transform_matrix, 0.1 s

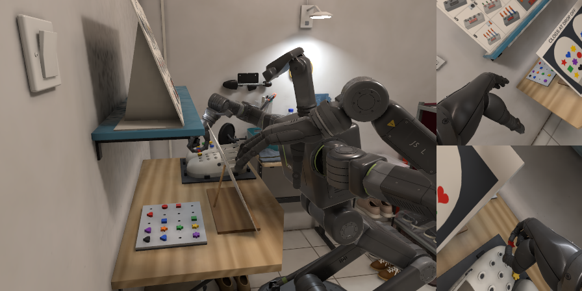R 414 -273 120, 3 2 -100, 93 37 4, 2, tips 18 35 106, 18 59 107, 7 45 66, -10 42 59, -22 40 54. L 353 363 279, 24 -14 -96, -83 48 -28, 96, tips 15 12 123, 21 -106 124, 4 -106 125, -13 -107 122, -28 -104 102. Base. Camera 569 913 514, -19 -94 -29, -98 20 -1
right matrix: -0.372 0.928 0.033 0.414 0.928 0.371 0.018 -0.273 0.004 0.038 -0.999 0.120; gripper: 0.002; thumb: 0.018 0.035 0.106; index: 0.018 0.059 0.107; middle: 0.007 0.045 0.066; ring: -0.010 0.042 0.059; little: -0.022 0.040 0.054
left matrix: -0.499 -0.832 0.242 0.353 -0.867 0.480 -0.136 0.363 -0.003 -0.277 -0.961 0.279; gripper: 0.096; thumb: 0.015 0.012 0.123; index: 0.021 -0.106 0.124; middle: 0.004 -0.106 0.125; ring: -0.013 -0.107 0.122; little: -0.028 -0.104 0.102
base: 0.000 0.000 0.000

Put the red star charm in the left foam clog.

right matrix: -0.281 0.959 0.022 0.405 0.960 0.281 0.003 -0.280 -0.004 0.022 -1.000 0.119; gripper: 0.001; thumb: 0.017 0.036 0.105; index: 0.018 0.058 0.106; little: -0.021 0.040 0.054
